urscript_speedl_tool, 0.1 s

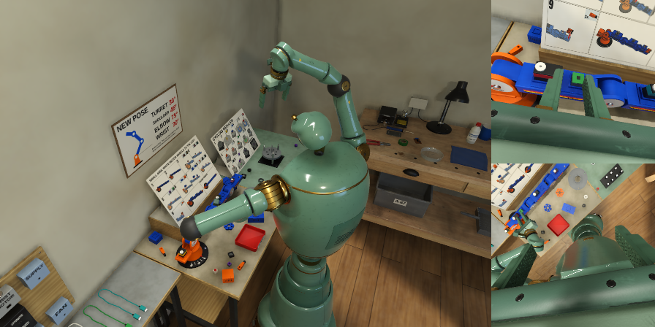R 110 637 1236, -11 98 16, 83 0 56, 110. L -196 1174 1091, -77 51 39, 45 1 89, 28. Base. Camera 1354, -1 62 79, 100 1 0

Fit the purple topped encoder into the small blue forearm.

speedl(in_tool([0.000, 0.000, 0.000, 0.00, 0.00, 0.00]), a=5) # right
rq_move(0) # right
speedl(in_tool([0.062, -0.071, 0.012, -0.32, -1.11, 0.49]), a=5) # left
rq_move(190) # left
set_base([0.000, 0.000, 0.00])
